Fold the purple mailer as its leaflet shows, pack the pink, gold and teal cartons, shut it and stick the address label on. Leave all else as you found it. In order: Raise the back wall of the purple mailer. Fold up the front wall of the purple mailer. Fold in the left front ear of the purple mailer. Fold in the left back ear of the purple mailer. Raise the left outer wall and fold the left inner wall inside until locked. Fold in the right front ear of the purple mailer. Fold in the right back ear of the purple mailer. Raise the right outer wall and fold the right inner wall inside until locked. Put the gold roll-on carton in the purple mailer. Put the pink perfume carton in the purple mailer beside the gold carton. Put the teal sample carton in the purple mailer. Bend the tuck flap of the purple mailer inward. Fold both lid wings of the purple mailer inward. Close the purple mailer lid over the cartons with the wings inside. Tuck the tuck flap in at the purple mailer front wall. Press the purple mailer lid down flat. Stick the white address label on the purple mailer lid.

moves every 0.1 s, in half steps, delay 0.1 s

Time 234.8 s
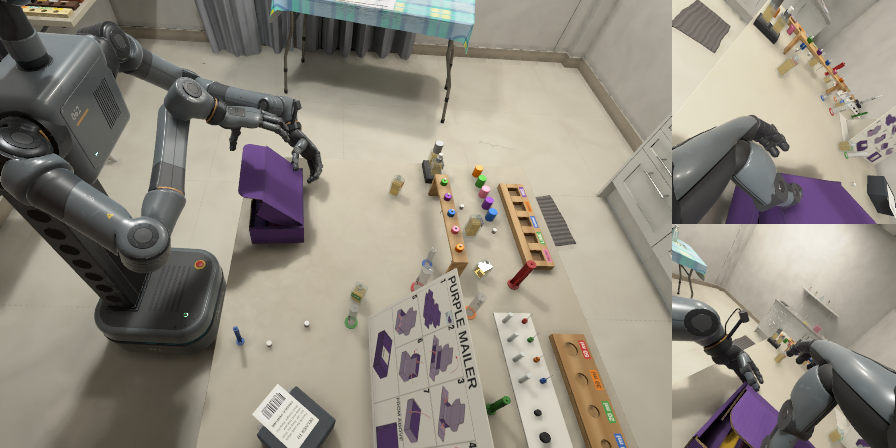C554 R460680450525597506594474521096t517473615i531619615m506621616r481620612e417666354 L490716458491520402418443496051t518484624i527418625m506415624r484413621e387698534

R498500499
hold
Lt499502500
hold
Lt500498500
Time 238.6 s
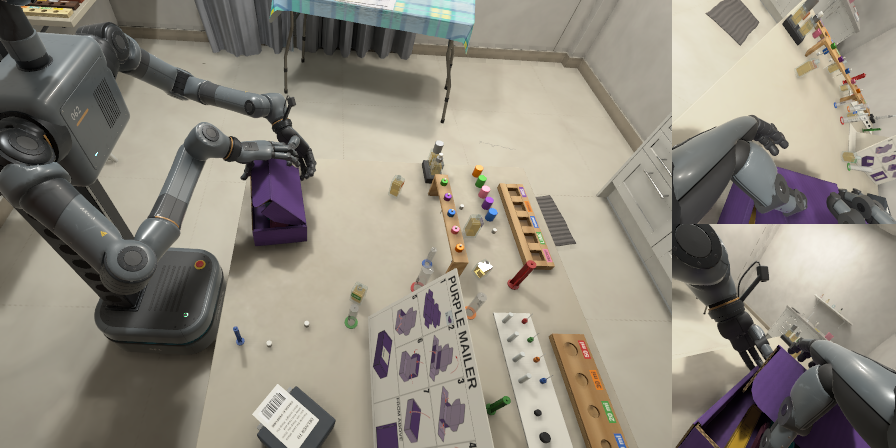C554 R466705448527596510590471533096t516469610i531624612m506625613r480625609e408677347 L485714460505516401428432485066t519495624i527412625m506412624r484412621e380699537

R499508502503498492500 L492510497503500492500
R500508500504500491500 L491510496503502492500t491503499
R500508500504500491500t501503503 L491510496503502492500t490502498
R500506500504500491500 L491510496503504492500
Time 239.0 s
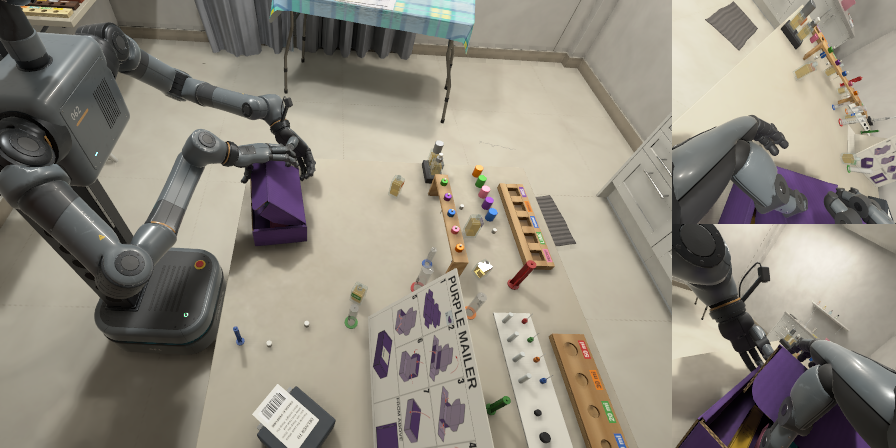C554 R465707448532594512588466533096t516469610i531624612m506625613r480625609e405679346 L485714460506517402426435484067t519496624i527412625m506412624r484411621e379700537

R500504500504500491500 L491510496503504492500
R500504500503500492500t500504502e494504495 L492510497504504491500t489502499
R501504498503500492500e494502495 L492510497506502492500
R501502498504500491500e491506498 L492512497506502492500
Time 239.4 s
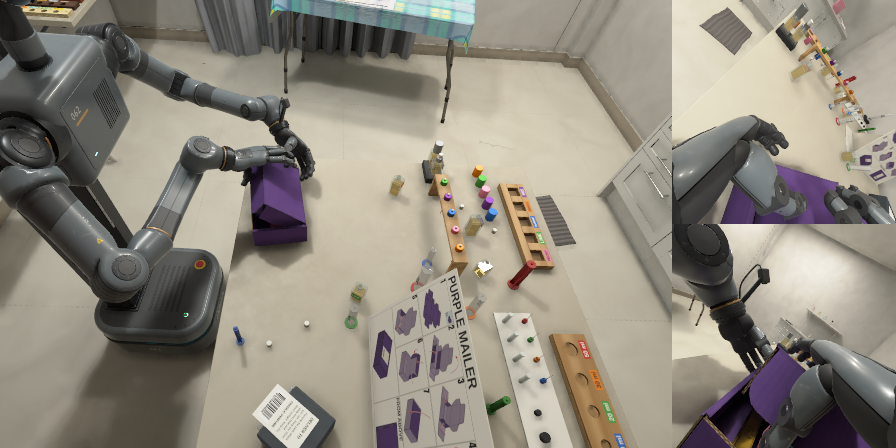C554 R464709448539591515585458532096t517468610i531624612m506625613r480625609e403681345 L484714459505518402422439485067t518496623i527412625m506412624r484411621e378700537

R503502500503500490500 L492512497503504492500t489501499
R507500500502500491500 L496506499502502491500
R514496501504500491500 L494506501t495501499
R519494502504500491500t499503501 Lt495501499
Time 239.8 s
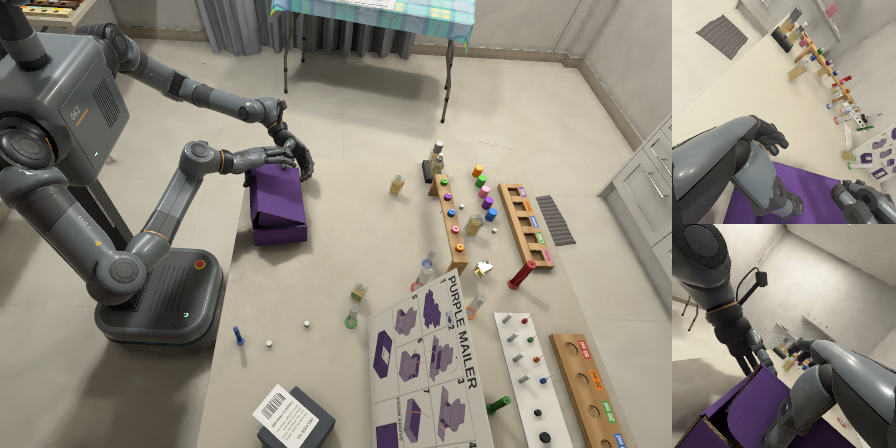C554 R465709448545588517582452531096t518469611i531624612m506625613r480625609e401683344 L483715459505520402419443484067t513496623i527412625m506412624r484411621e377701537

R519494502504502491500 L497506500501502498500t496501499
R517494500503502492500t498503501 Lr500501500
R514494501502500494500 Lt496501500
hold
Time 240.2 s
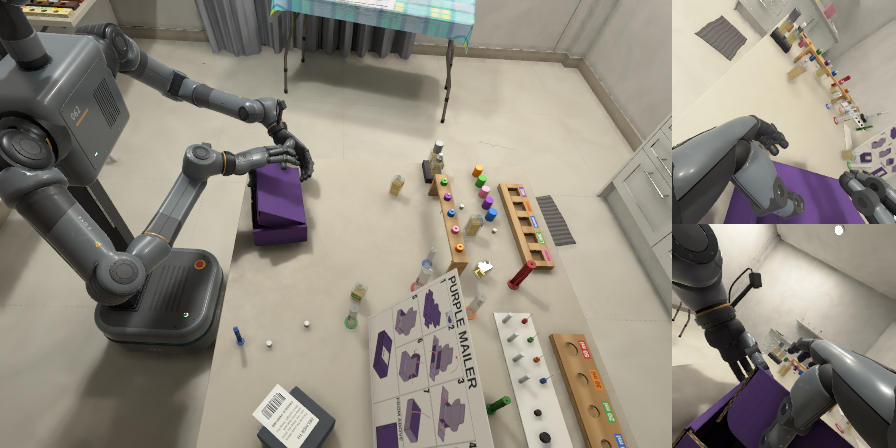C554 R468708448549585519580447529096t518469610i531624612m506625613r480625609e400684345 L483715459505520402419443484067t515495623i527412625m506412624r484411621e376701537

hold
Lt495502500
hold
Rt499504502
R509496502501498496500 L496508499502500497500t496502499r500502500
R512496501502496494500 L494510498503500492500
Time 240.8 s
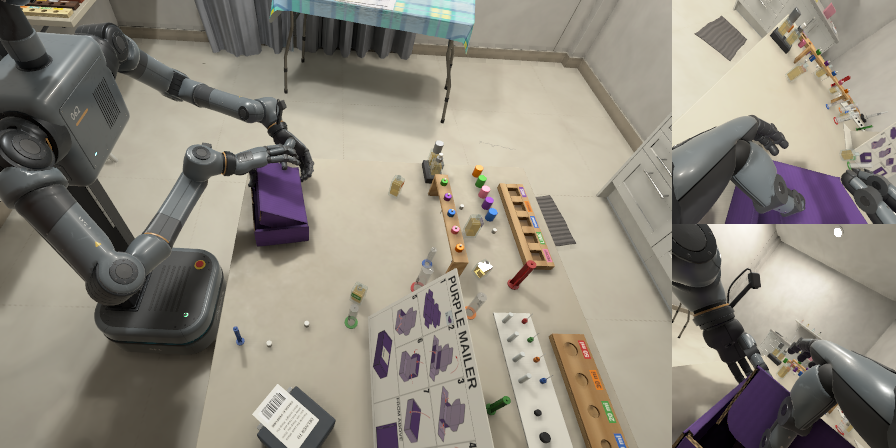C554 R468708449550584520579446530096t517469610i531624612m506625613r480625609e400684345 L483715459505520402419444484066t516494624i527412625m506412624r484411621e376701537

R508494499503496492500t499504503 L491514498504500491500
R501492498506498489500 L490516497506500489500t493503499
R495488496509500482500t500505503 L490520497506502489500
R491486496510500477500t500505503e477512490 L489522494506502489500t490503499
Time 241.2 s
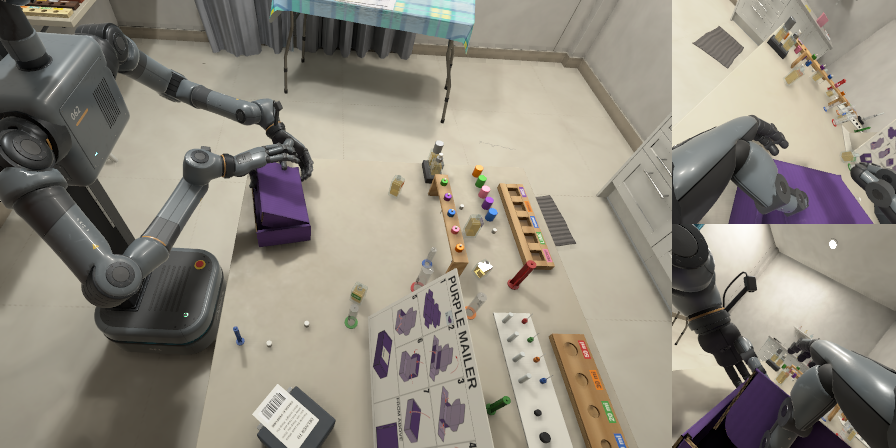C554 R468707448555580523574440530096t516468610i531624612m506625613r480625609e398684343 L483716459507521403415450483066t521494624i527412625m506412624r484412621e374702537

R491486496508500479500 L491520496504502491500t489503499
R495490496506500485500 L491518496505502494500t488502499r500501501
R501494498t500505503 L492518497t487503499
L494516498504502498500t486503498
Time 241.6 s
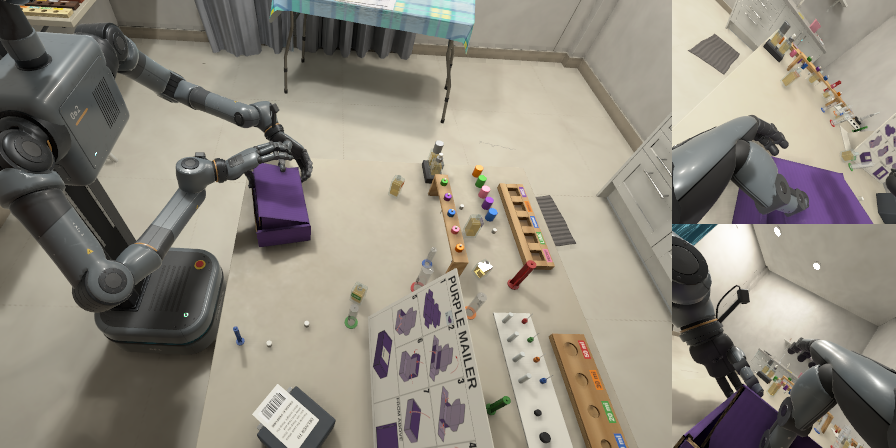C554 R466705448564572527566430527096t517468610i531624612m506625613r480625609e394687342 L482717459508522403413454482066t521495624i527412625m506412624r484412621e373702537

Lt485503498r500501500
Rt499506503 Lt484503498
R504494501 Lt483502498
R497488498499498502500
R492480494497496508500 Lt482502498
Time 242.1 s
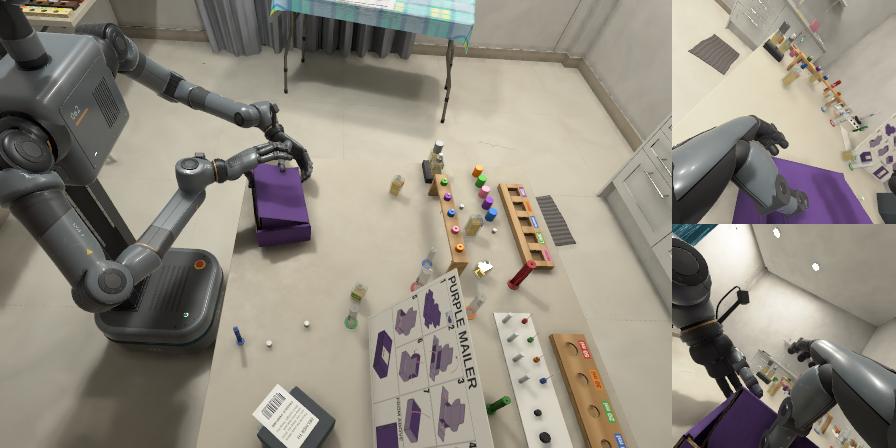C554 R466705448565571527566430526096t517468610i531624612m506625613r480625609e393687342 L482717459508523403413454482066t520495623i527412625m506412624r484412621e373702537

R495464496495498514500
R501454498491498518500t499503502 Lr500500499
R515462496491498518500t500498499
R533476489491498516500t500496498e532456494 Lt497500500r500499500
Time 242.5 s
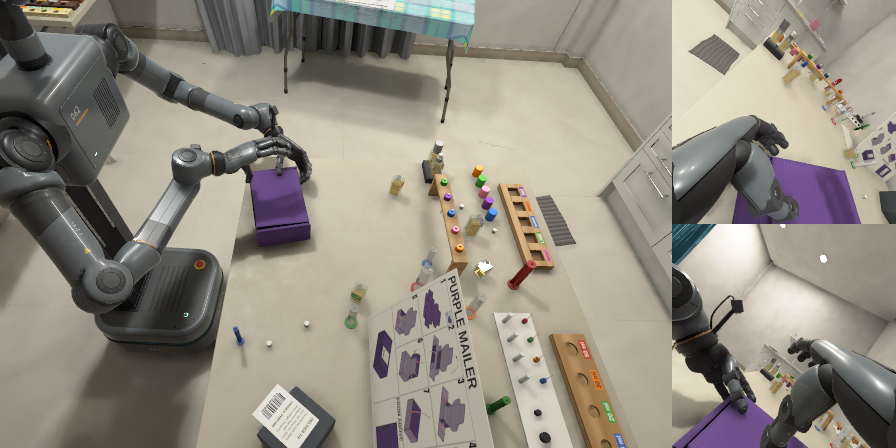C554 R464698447557578525572437530096t516474613i531624612m506625613r480625609e396682340 L481719459507524403413455482068t507497622i527412625m506412624r484413621e372702537

R546490482492500514500t501496497e526460495 Lt499499500
R552500477496500512500e518466493 Lt501499500
R546504479497500508500 Lt502499500
R531504485498500506500 Lt504498501
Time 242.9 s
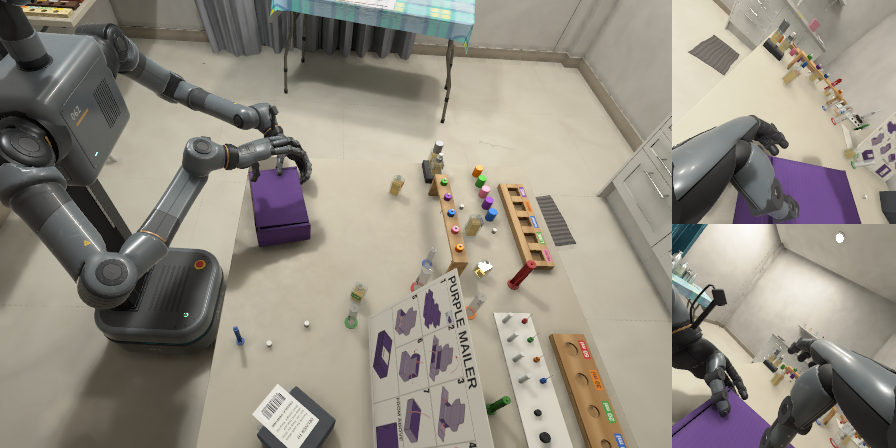C554 R473696443548585522578447534096t517470611i531624612m506625613r480625609e402674338 L481719459507524403412455482068t507497623i527412625m506412624r484411621e372702537

R516508492 L500494507500498497500t505498501
R502512497499500502500 L502486514t506498501
R493518500 L502480524501498496500t505499500
R488524499 L502478531503498492500t504500500
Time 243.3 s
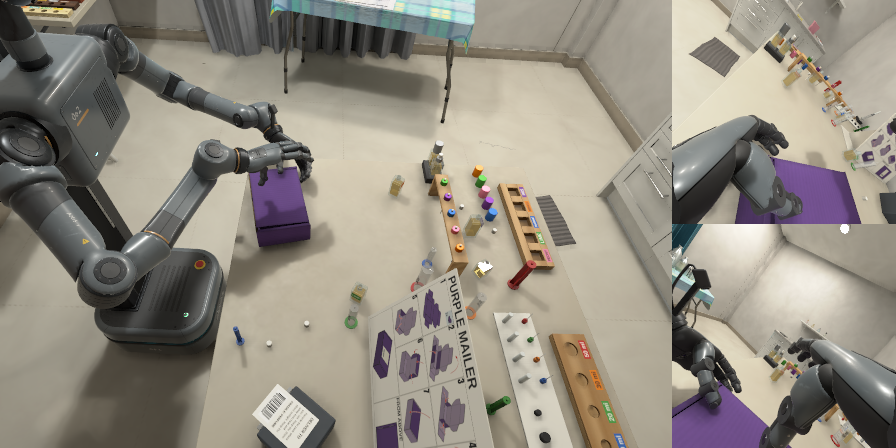C554 R477698441546587521579450535096t517470611i531624612m506625613r480625609e403672338 L481718461508524403412456482067t513495623i527412625m506412624r484411621e371702538

R490528497 L499480539504498491500t502500500
R491526498 L496484542504500491500
R493526500 L495490544504502491500
R496526499 L493490542503502490500
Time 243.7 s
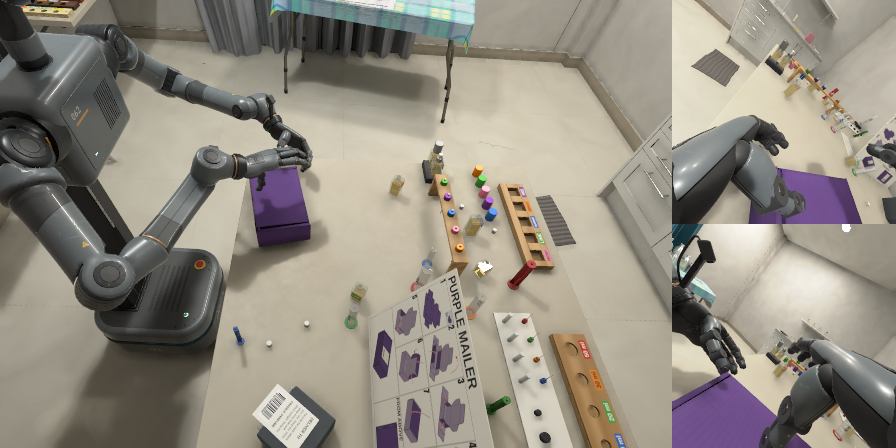C554 R475703441546587520579450535096t517470611i531624612m506625613r480625609e400676338 L481714467511526404410461480066t517495623i527412625m506412624r484411621e369699542

R496526499 L494492535503502492500
R496526499 L496494525502502494500
R496522499e494506501 L499496512
R498516499t500499499e497502500
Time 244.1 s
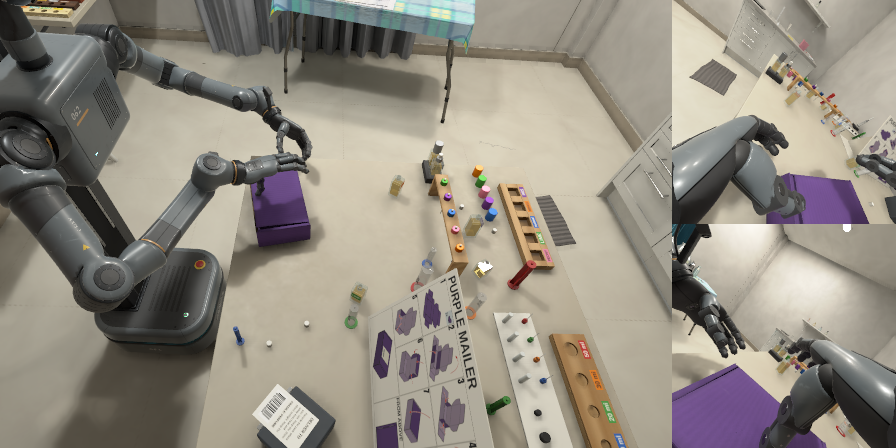C554 R474708440546587520579450535096t517470611i531624612m506625613r480625609e398679338 L480713475511528405408467480066t517495623i527412625m506412624r484411621e366696547

R500512500t500498499e499502502
R500508500 L500500500
R500504500t500497499
hold
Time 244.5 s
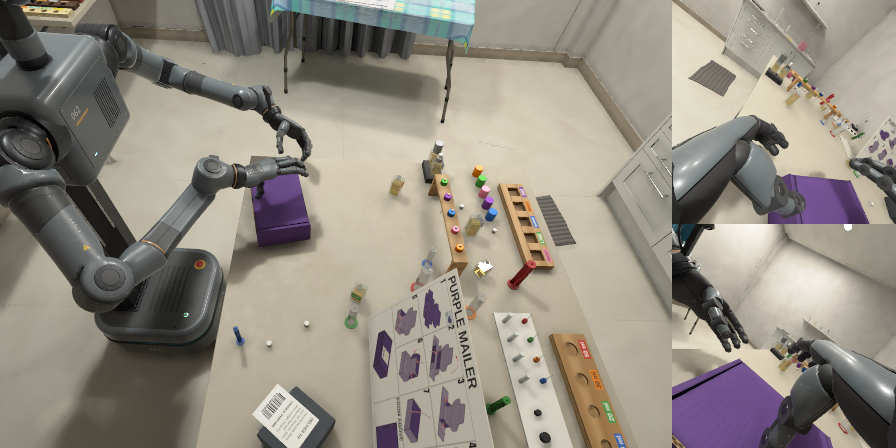C554 R474711440545587520580450535096t517470611i531624612m506625613r480625609e398679338 L480712476511527404407468480066t517495623i527412625m506412624r484411621e366695547

L500500500
hold
R501498498t500499499
R501492498
R500480500
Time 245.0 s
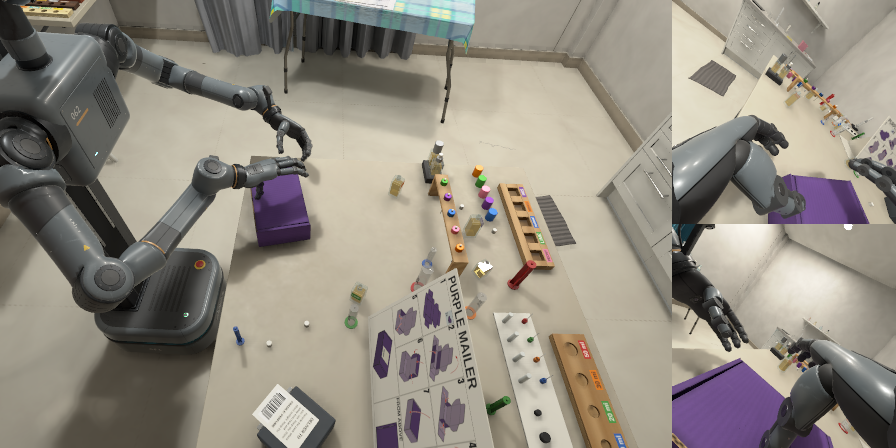C554 R474712440545587520580450535096t517468611i531624612m506625613r480625609e398679338 L480712476511527404407468480066t517495623i527412625m506412624r484411621e366695547

R498464499
R498454493501500498500t500501503i500498502m500498502r500498502
R498454479504500498500t500503502i500498501m500499500
R497460460508500496500t500509506i500495503m500497501r501495504
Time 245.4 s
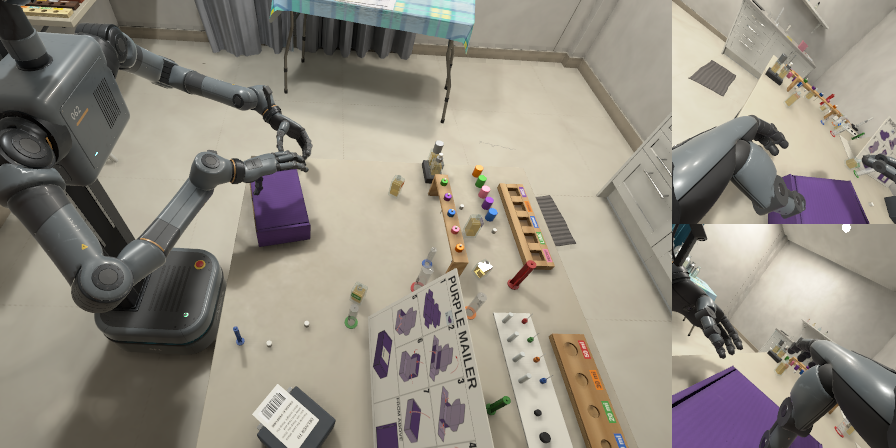C554 R474705440546586521579450534096t517468611i531624612m506625613r480625609e399676337 L480712477511527404407468480066t517495623i527412625m506412624r484411621e366695547

R494476438512500494500t500504503i500496503m500496503e451476449
R494490421515500494500t500505504i500498502m500499501r501495503
R493498412515500494500t499512506i500493503m500497501
R491500411514500491500t500499500i500496503m500497503r501495503
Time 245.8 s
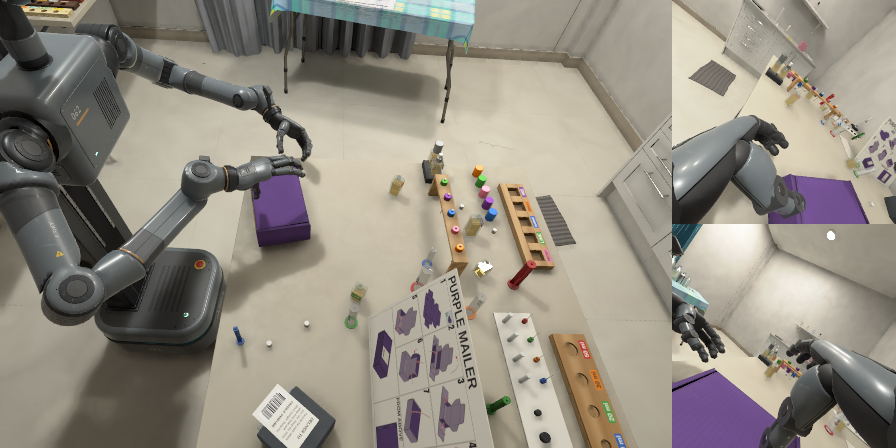C554 R473699430549583526578445531096t517474615i531619615m506622615r481620613e389672327 L480712477511527404407468480066t517495623i527412625m506412624r484411621e366696547

R491500411514502491500t500504501i500496503m500493506r500495503
R492500410514504491500t500503501i500497503m500490507r500496503e408504474
R494500411513506490500t500507503i499495503m500490506r500496503
R494502411513506490500t500507503i499493504m500495503r501494504
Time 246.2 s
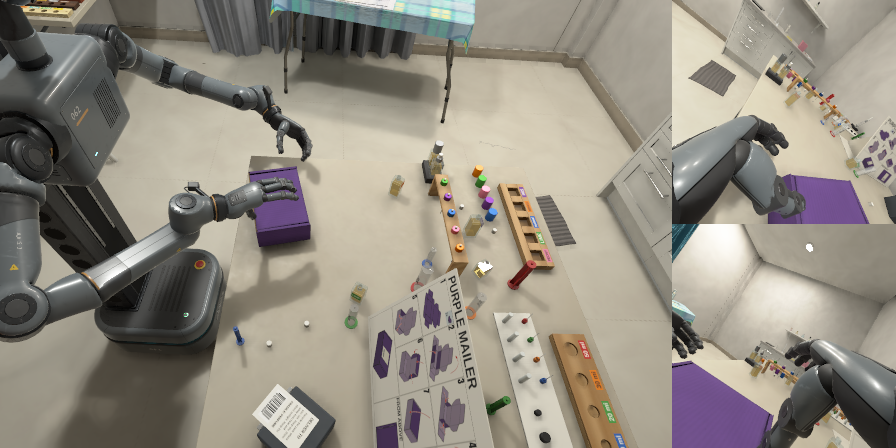C554 R471698408555576535574436523096t517480618i530615619m506615620r481614617e369671319 L480712476511527404407468480066t517495623i527412625m506412624r484411621e366695547

R493502412511508488500m500496502
R492502410510510490500t500502501i499494503m500495501r501493502
R494500408510514490500t500502501i499495502m500495501r501494501
R495500409508514489500t500504502i499494502m500494501r501492501
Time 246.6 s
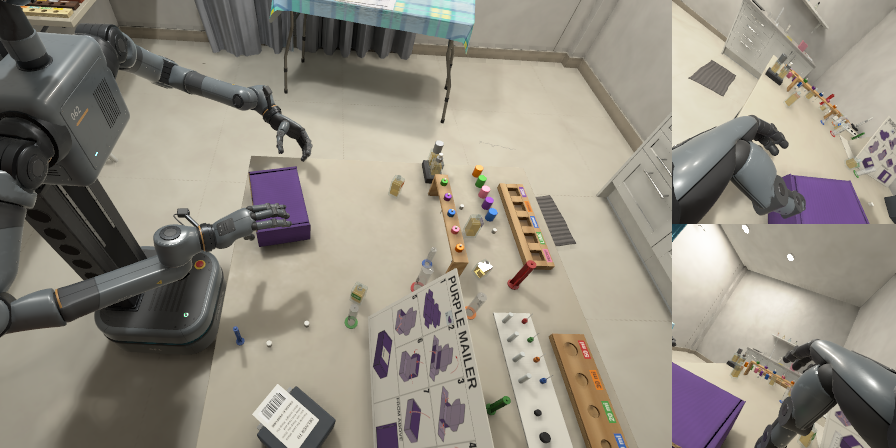C554 R469698389562568538569429514096t517486621i529608623m506608624r482608621e348682323 L480712476511527404407468480066t517495623i527412625m506412624r484411621e366695547

R494502411506516489500t500510502i499491501m500494500
R492502410506516489500t500510502i499492501m500492500r500495500
R494500411503516490500t500506501i499494500m500495500r500496500
R493500412502518491500t500498499i499495500m500494500r501494500
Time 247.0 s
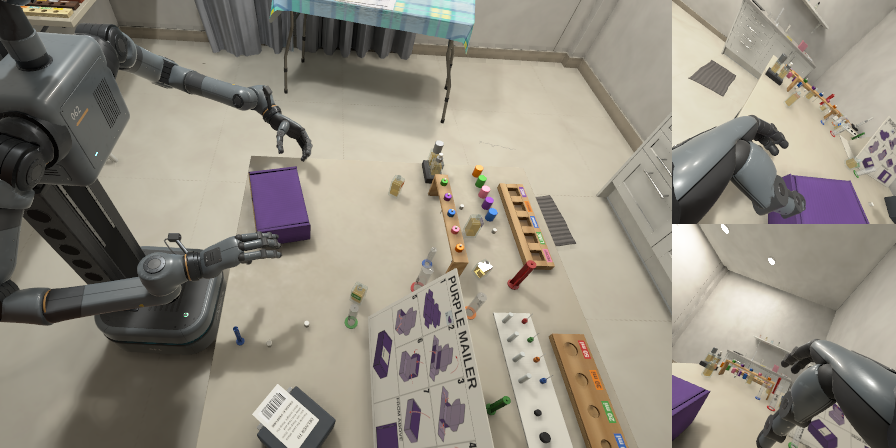C554 R468698369571561534564424503089t517493623i528597625m506600624r483600621e333696337 L480712476511527404407468480066t517495623i527412625m506412624r484411621e366695547

R493498412502520491500t500487496i500495500m500494500e483532550
R493498412500520490500t500489496i499495500m500492500r501494500e490530550
R494500414498520493500t500497499i499495500e496524539
R493498415496522495500t500508502i499495500m500495500r501494500e500518530
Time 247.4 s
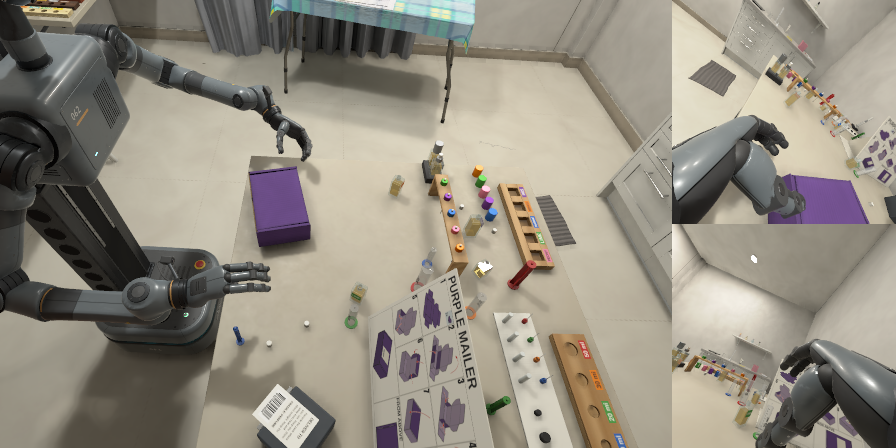C554 R466698350579556524559419494088t517487621i528592625m506592624r483594621e329703347 L480712476511527404407468480066t517495623i527412625m506412624r484411621e366695547

R493498415495522494500i499495500m500495500e504516525
R493498415493522492500t500507501i499495500m500493500r501494500
R494500414492524494500t500507501i500495500m500495500r501490500
R494500414490526497500t500511500i499493500m500493500r501493500
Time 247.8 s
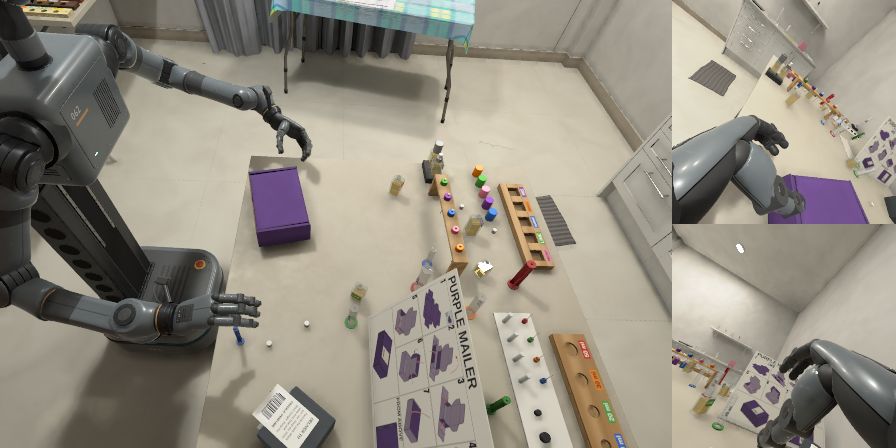C554 R465698331585553509553416488074t517495623i527585625m506586624r484587621e330707353 L480712476511527404407468480066t517495623i527412625m506412624r484411621e366695547

R493498415488526499500t500514500r500495500
R495498416488524499500t500512500i499493500m500493500r500495500
R496498422488522499500t500512500r500495500
R496498432490522500500t500512500i500495500m500495500r500495500
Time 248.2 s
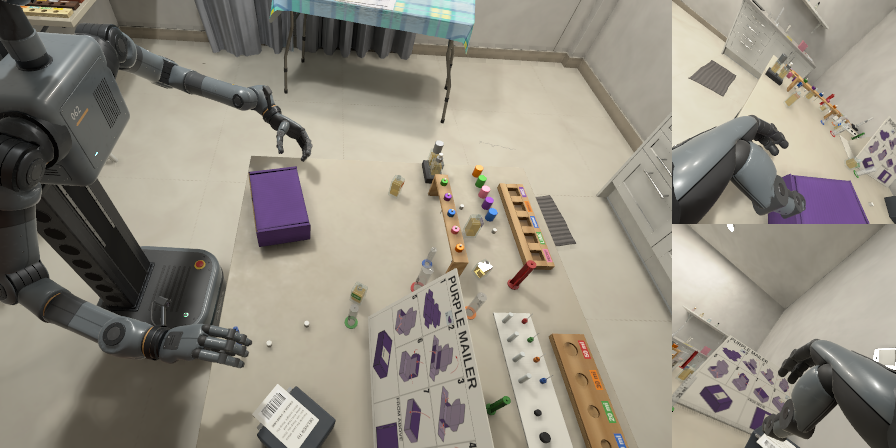C554 R463698311585551489550414485054t517508623i526578625m506578624r485579621e333709355 L480712476511527404407468480066t517495623i527412625m506412624r484411621e366695547

R495498449492516501500t500511500i500495500m500495500r500494500
R498498466494510501500t500504500i500495500m500495500
R498500483497506500500t500503500m500497500
Rt500503500i500498500m500499500r500498500
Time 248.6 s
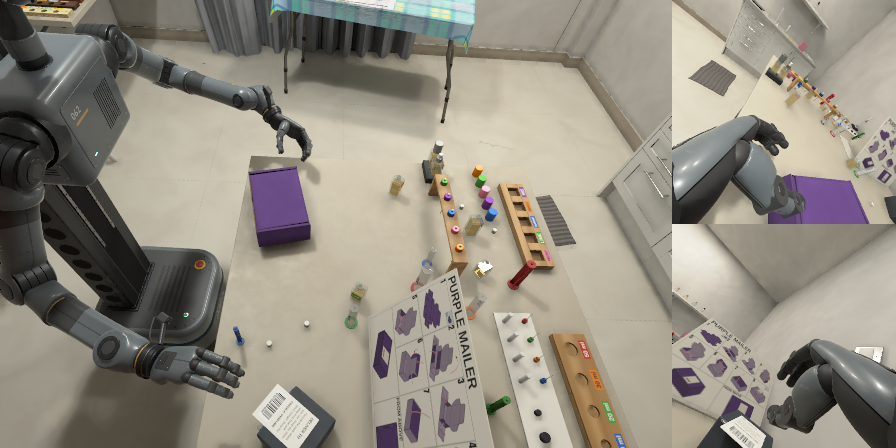C554 R462697299583551476548414485036t517520624i526572625m506572624r485572621e337710355 L480712476511527404407468480066t517495623i527412625m506412624r484411621e366695547

Rt500513497i499493498m500497499
Rt500501500i500501500m500500501
Rt500504500i500498500m500498500
Rt500496501i500504501m500501500
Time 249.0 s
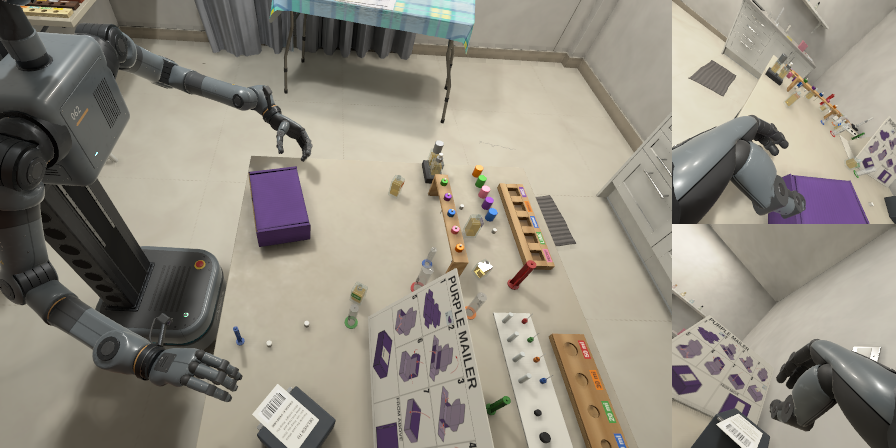C554 R462697299582551475548414485024t517527622i525567624m506569624r485571621e337710356 L480712476511527404407468480066t517495623i527412625m506412624r484411621e366695547

R500494500m500501500
R500482500m500501500
R502480501
hold
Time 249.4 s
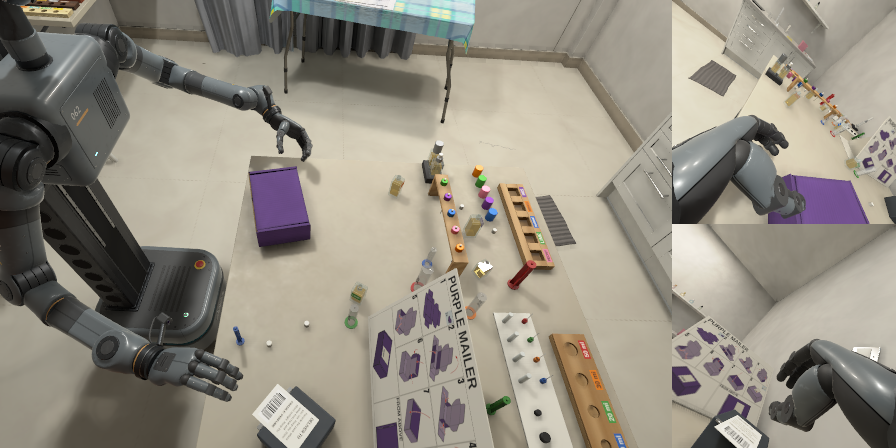C554 R462696299583551475548414484030t517524623i526570625m506570624r485571621e336709354 L480712476511527404407468480066t517495623i527412625m506412624r484411621e366695547

R500506500
R498516499
R500518500
hold
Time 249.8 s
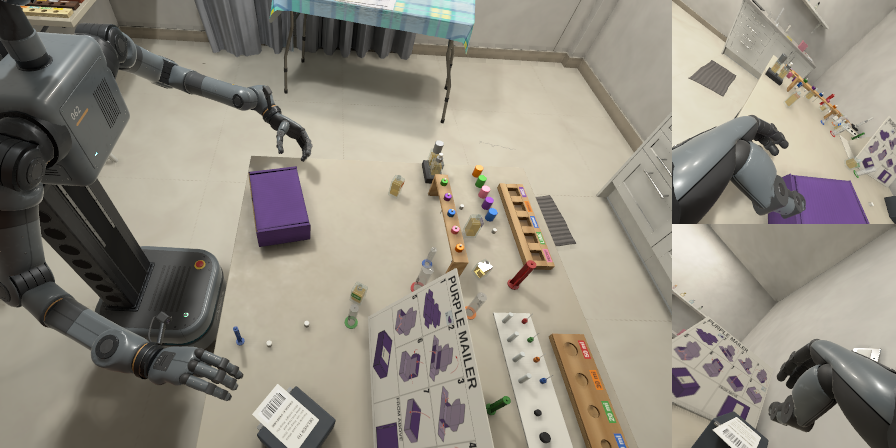C554 R462696299582551475548414485030t517524623i526571625m506570624r485571621e337709354 L480712476511527404407468480066t517495623i527412625m506412624r484411621e366695547

hold
hold
R501512498
R504526498
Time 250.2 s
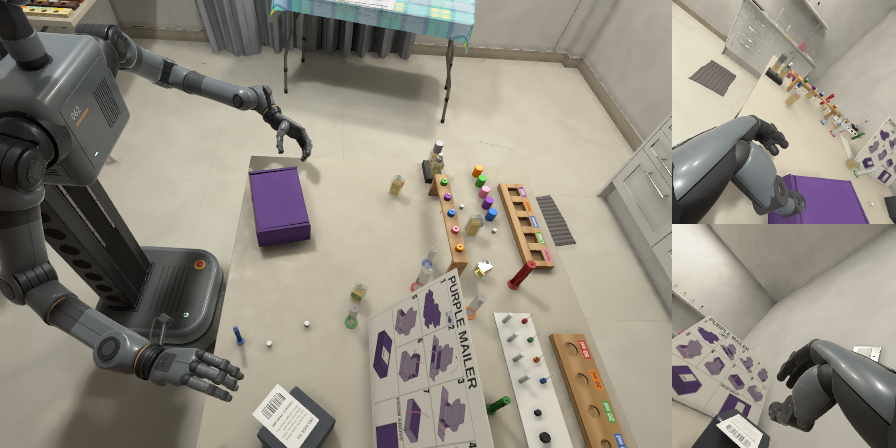C554 R462697299582551475548414485031t517523623i526571625m506570624r485571621e337710356 L480712476511527404407468480066t517495623i527412625m506412624r484411621e366695547

R508544499498502499500e535522543
R514558498e545524553
R520564497e549520544
R524558495e547512530
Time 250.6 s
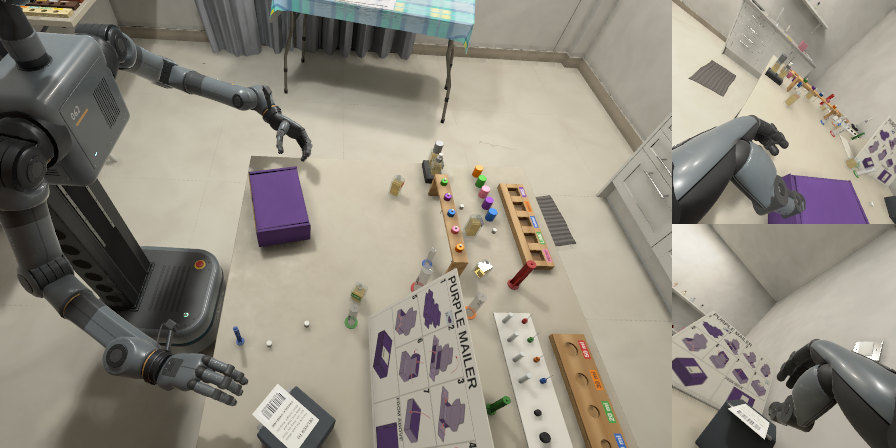C554 R464706298583550474548413485031t517523623i526571625m506570624r485571621e344714364 L480712476511527404407468480066t517495623i527412625m506412624r484411621e366695547

R529548491
R530538490
R527528490
R524520491
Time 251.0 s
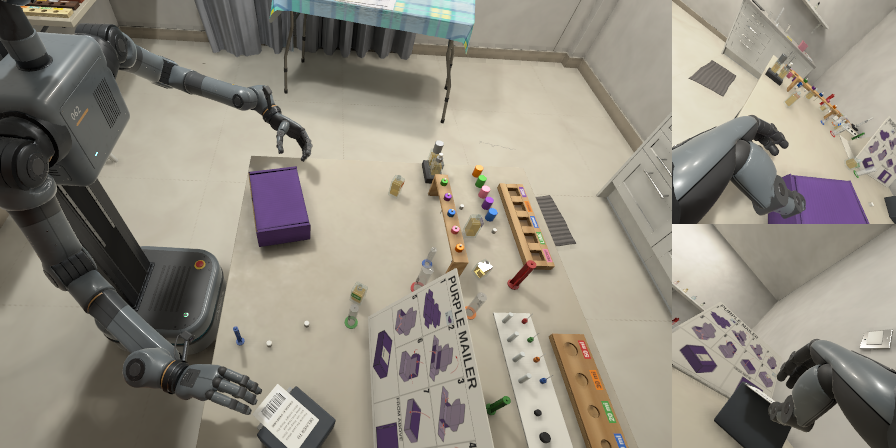C554 R470717297583550474547413485031t517523623i526571625m506570624r485571621e354715368 L480712476511527404407468480066t517495623i527412625m506412624r484411621e366696547

R522514491
R520512493
R515508496
R510506497
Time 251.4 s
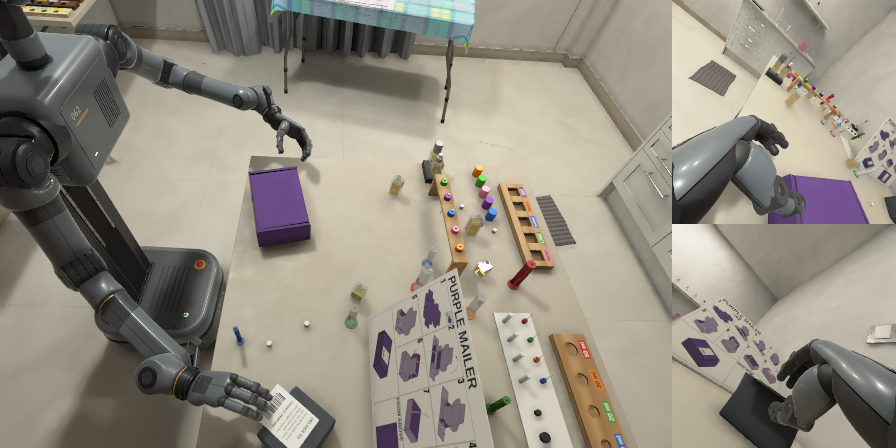C554 R475721295583550474548413485031t517523623i526571625m506570624r485571621e360715367 L480712476511527404407468480066t517495623i527412625m506412624r484411621e366696547

R504502498500502500500
hold
hold
Rt500502500i500497500m500498500r500497500
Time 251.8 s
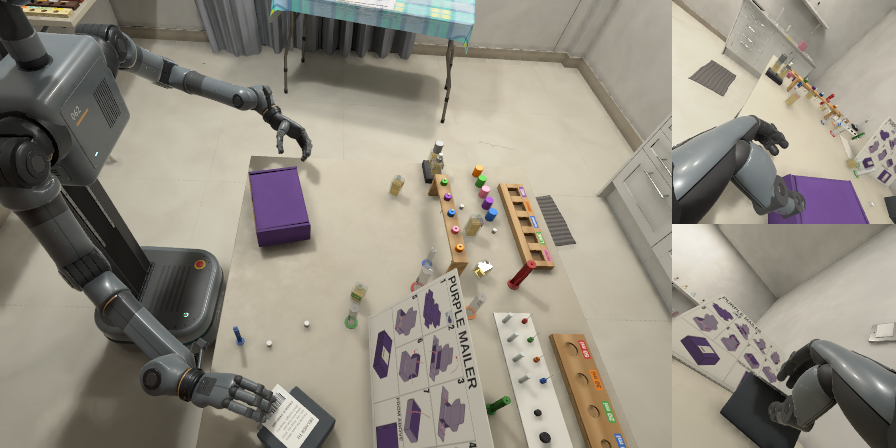C554 R476722295582550474548413484031t517523623i526571625m506570624r485571621e362715368 L480712476511527404407468480066t517495623i527412625m506412624r484411621e366696547

Ri500498500m500499500
Rt500507499i500496499m500498500
Rt500501500i500499500m500499500
Rt500504500i500497500m500498500r500497500
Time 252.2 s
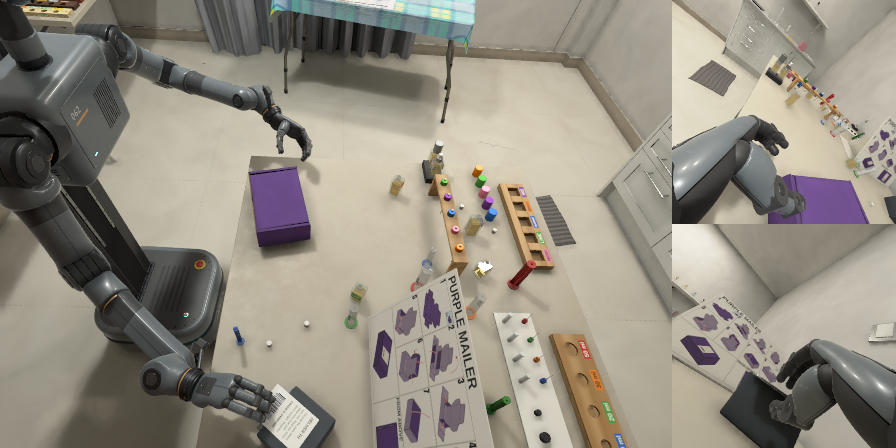C554 R476722295582550474548413484026t517526623i525568624m506569624r486568621e362715368 L480712476511527404407468480066t517495623i527412625m506412624r484411621e366696547

Rt500499500i500500501
Rm500499500
Rt500505499i500497499m500498499
Rt500499500i500498499m500501500
Rt500503500i500496499m500499500
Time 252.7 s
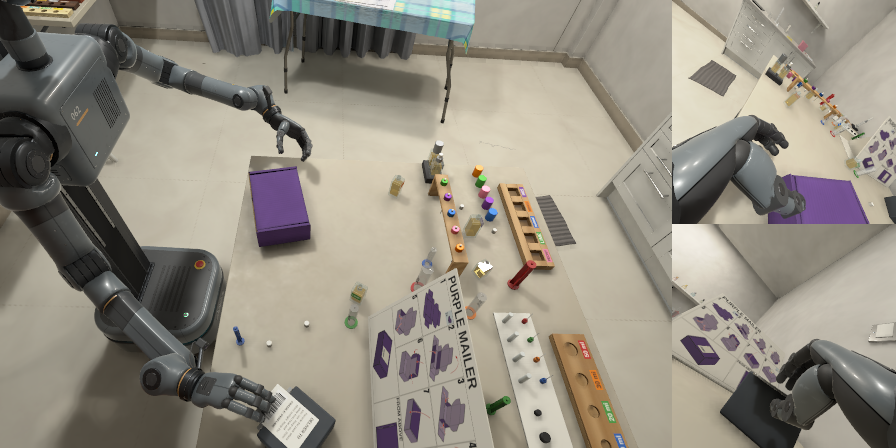C554 R476722295582550474548413484023t517527623i525567625m506567624r486565621e362715368 L480712476511527404407468480066t517495623i527412625m506412624r484411621e366696547

Rt500507499i500495499m500498500
Rt501510498i500494499m500497500
Rt500498501i500501501m500499500
Rt500497501i500502501
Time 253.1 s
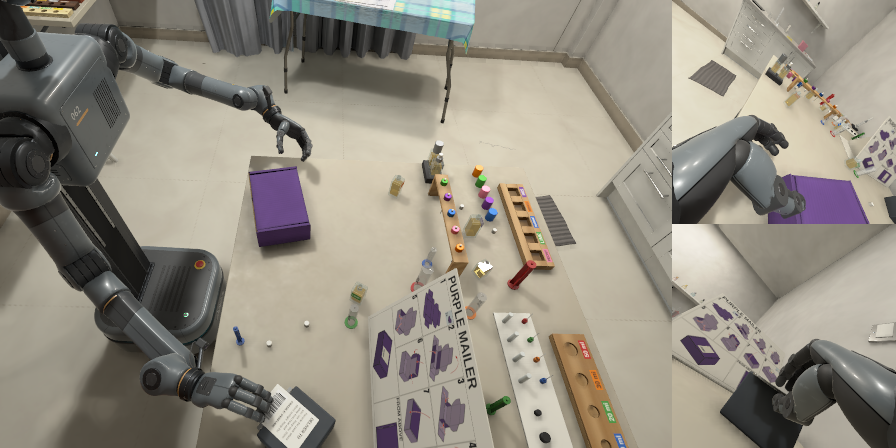C554 R476722295582550474548413484010t518536622i525560623m506565624r486565621e362715368 L480712476511527404407468480066t517495623i527412625m506412624r484411621e366696547

Rt499496502i500501501m500498500r500497500
Rt500499500i500501500m500500501
Rt500505499i500497499m500499500
Rt500499500i500501500
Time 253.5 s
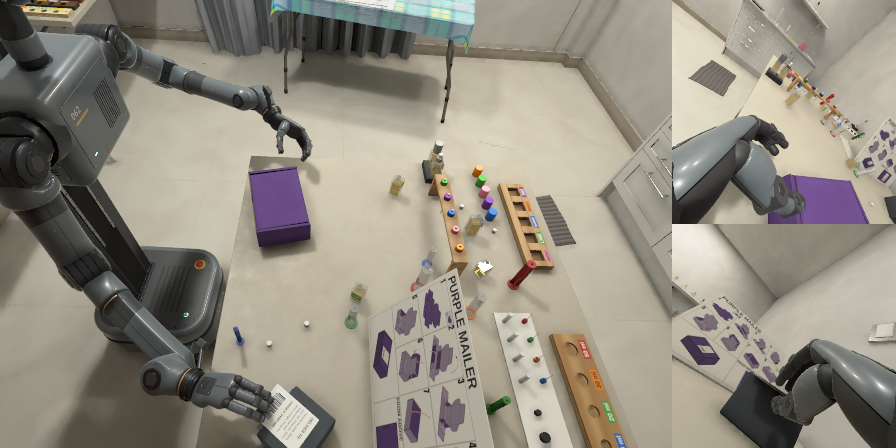C554 R476722295582550474548413484014t517532623i525562624m506564625r486562621e362715368 L480712476511527404407468480066t517495623i527412625m506412624r484411621e366696547

Rt500504500i500498500m500499500
Rt500507498i500496499m500498499
Rt501511497i499494498m500497499
Rt500498500i500501500m500500501
Rt500493502i500504501m500499501r500497500
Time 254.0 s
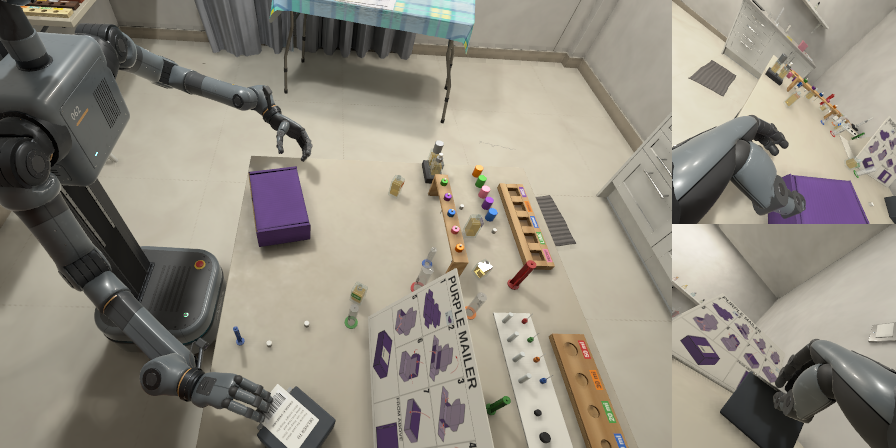C554 R476722295582550474548413484005t517539622i525558623m506562624r486562621e362715368 L480712476511527404407468480066t517495623i527412625m506412624r484411621e366696547

Rm500496501r500496500
Rt500499500i500501500m500499499
Rt500507498i500497499m500499499
Rt500502501i500497501m500498500
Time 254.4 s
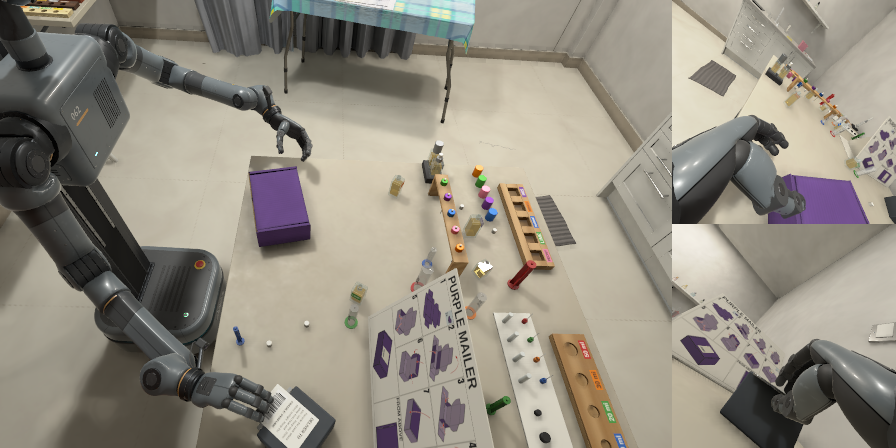C554 R476722295582550474548413484011t517533623i525562624m506560625r486559621e362715368 L480712476511527404407468480066t517495623i527412625m506412624r484411621e366696547

Ri500498501
Rt500496501i500500501m500500501
Rt500504499i500498499m500499499r500496500
Rt500503500i500497500m500499500r500497500
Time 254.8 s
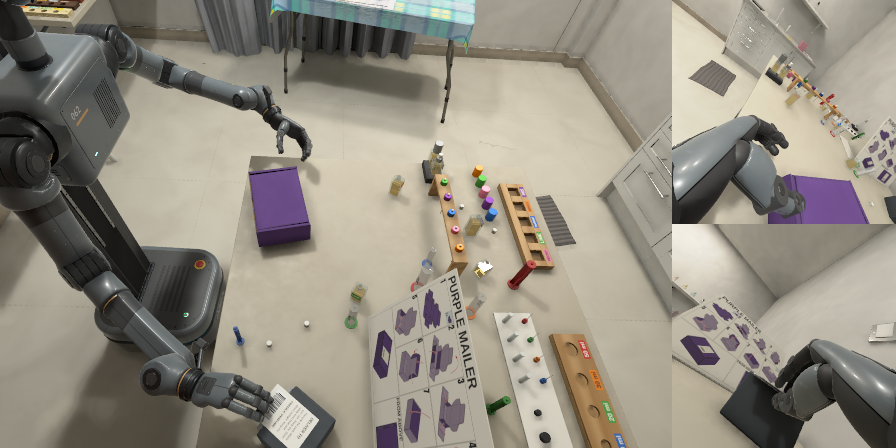C554 R476722295582550474548413484008t517535624i525559625m506559625r486558621e362715368 L480712476511527404407468480066t517495623i527412625m506412624r484411621e366696547

Rt500504500i500495500m500499500r501494500
Rt500503500i500498500r500499499
Rt500504500i500502500
Rt500504499i500497499m500498500r500497499
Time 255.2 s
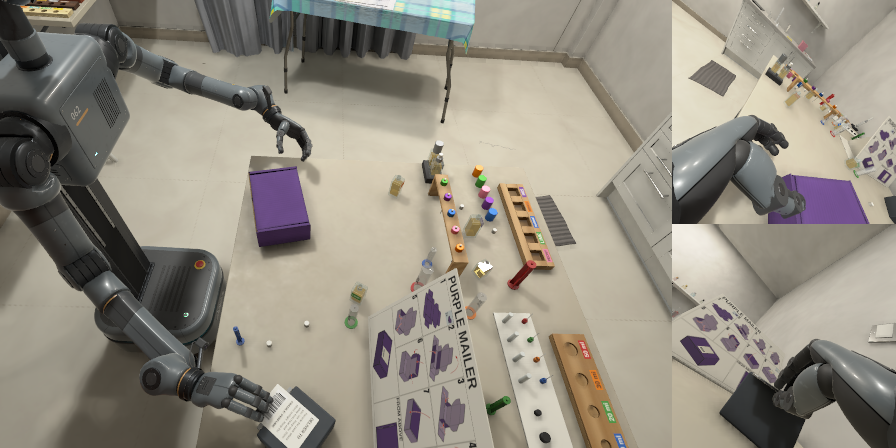C554 R476721295582550473548413485003t517538624i524557625m506558625r487555621e362715368 L480712477511527404407468480066t517495623i527412625m506412624r484411621e366696547

Rt501509497i499494498m500497499r500498499
Rt501512495i499491497m500495498
Rm500496498r500498499
Ri499491497m500495498
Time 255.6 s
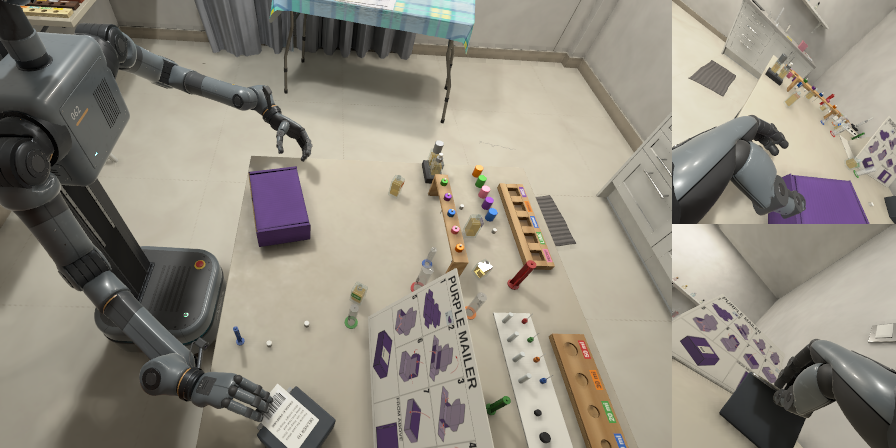C554 R476721295583550473547413485000t517541623i524557625m506558625r487555621e362715368 L480712477511527404407468480066t517495623i527412625m506412624r484411621e366696547

hold
hold
R499500502
R496494502
